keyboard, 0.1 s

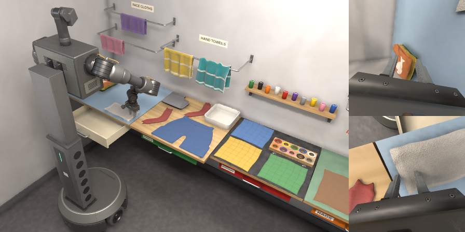R -296 1304 1757, -6 99 15, -81 -14 57, 36. L -599 1175 2007, 41 53 74, -31 85 -43, 45. Base. Camera 2112, 2 60 80, 100 -3 0

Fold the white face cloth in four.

R> f4
